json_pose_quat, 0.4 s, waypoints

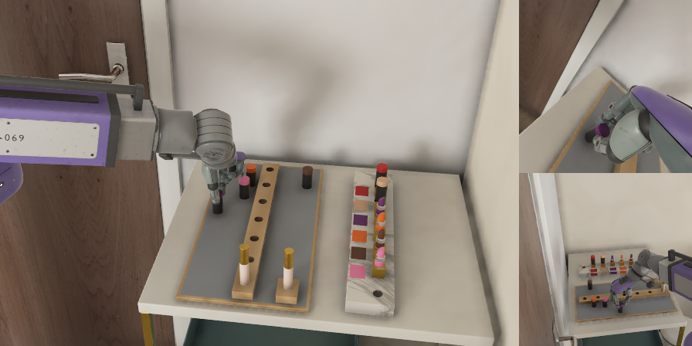R 403 417 875, 0 0 -100, -29 96 0, 13, tips 15 33 122, 24 61 123, 6 61 123, -8 29 71, -16 30 62. Base. Camera 874 -530 1619, -31 77 -55, 93 37 0
{"arm": {"position": [0.403, 0.417, 0.875], "rotation": [0.001, -0.148, 0.989, -0.002], "gripper": 0.013, "thumb": [0.015, 0.033, 0.122], "index": [0.024, 0.061, 0.123], "middle": [0.006, 0.061, 0.123], "ring": [-0.008, 0.029, 0.071], "little": [-0.016, 0.030, 0.062]}, "base": [0.000, 0.000, 0.000]}

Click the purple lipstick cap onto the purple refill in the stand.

{"arm": {"position": [0.429, 0.423, 0.935], "rotation": [0.001, -0.106, 0.994, 0.000], "gripper": 0.000, "thumb": [0.018, 0.054, 0.113], "index": [0.022, 0.052, 0.121], "middle": [0.006, 0.052, 0.119], "ring": [-0.008, 0.028, 0.065], "little": [-0.016, 0.030, 0.059]}}
